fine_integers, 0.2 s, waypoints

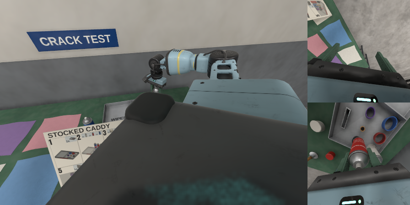R 320 -626 188, 0 0 -100, 99 -16 0, 49. L 525 273 464, 0 0 -100, 0 100 0, 110. Base. Head -63 41. Camera 58 -75 645, 34 -67 -66, -89 -45 0
31990,-62612,18816,23949,20293,25,4929,52498,27321,46357,-5,-31392,-55,11000,0,0,0,-10987,7222

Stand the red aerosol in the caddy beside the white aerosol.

36998,-62969,18816,23908,20279,40,3932,52489,27340,46338,-4,-31388,-43,11000,2,2,1,-10966,7231
